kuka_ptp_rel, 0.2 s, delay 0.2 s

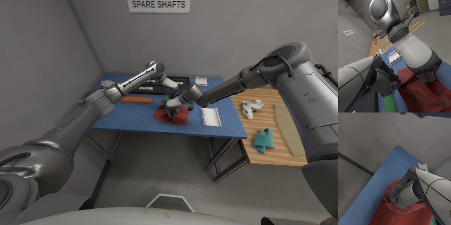R joints 95 32 -128 87 9 15 79, 614 36 60, 0 3 -100, 8 100 3, 0, tips 18 47 131, 26 52 135, 5 46 133, -11 51 132. L joints 63 29 -47 73 91 -72 -46, 720 37 118, 0 -4 -100, 0 100 -4, 0, tips 18 -47 132, 26 -53 135, 6 -44 131, -11 -51 131. Torso joints 833. Base. Head 5 48. Camera 136 7 630, 66 6 -75, 9 -100 0

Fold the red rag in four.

L: PTP_REL {A1 0.01, A2 -0.02, A3 -0.01, A4 -0.05, A5 0.00, A6 0.00, A7 -0.02}
